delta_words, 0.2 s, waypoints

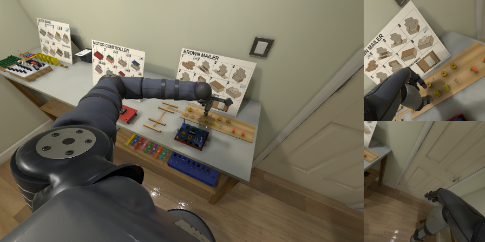R 545 290 -116, 0 100 0, 62 0 78, 96, tips 15 -12 123, 21 106 124, 4 106 125, -13 107 122, -28 104 102. L 131 518 493, 0 100 0, -43 0 -90, 8, tips 15 -30 124, 15 -64 126, 7 -43 73, -10 -41 65, -22 -39 59. Base. Head 38 50. Camera 621, 0 77 64, 100 0 0

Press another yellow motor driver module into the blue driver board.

R right 0 L right 6 down 30 away 6 tipaway 0 open 1t500500500i500501500m500499501r500501501l500500500 B500500500 E499500
